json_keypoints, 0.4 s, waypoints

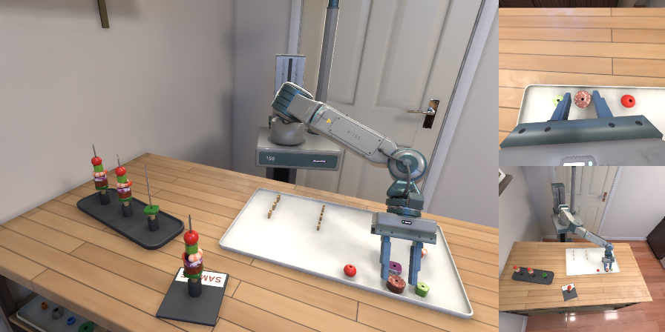R 810 192 35, 57 -10 -82, -18 -98 0, 41. Camera 1259 -88 471, -90 -5 -42, -7 100 3
{"arm": {"points": [741.8, 204.7, 133.1, 815.4, 222.4, 35.2, 804.6, 162.3, 35.2]}}

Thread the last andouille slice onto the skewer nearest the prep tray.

{"arm": {"points": [741.8, 205.2, 121.1, 815.4, 221.0, 23.2, 804.6, 163.9, 23.1]}}
